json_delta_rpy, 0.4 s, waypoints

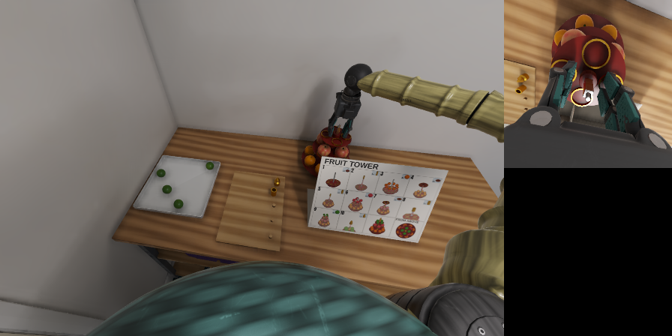R 734 -527 235, -1 0 -100, -37 -93 1, 48. Base. Head -13 50. Camera 126 -18 821, 63 -14 -76, -22 -98 0

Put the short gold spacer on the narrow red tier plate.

{"arm": {"position": {"x": -4.2, "y": 12.5, "z": 61.4}}}
